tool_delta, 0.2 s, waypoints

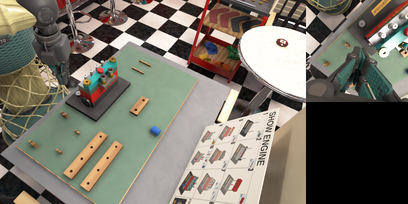R -243 509 464, 1 100 0, 100 -1 1, 0. Base. Camera 724, 8 80 60, 100 -10 0

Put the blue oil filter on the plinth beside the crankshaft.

R498508486499502506540 B500500500
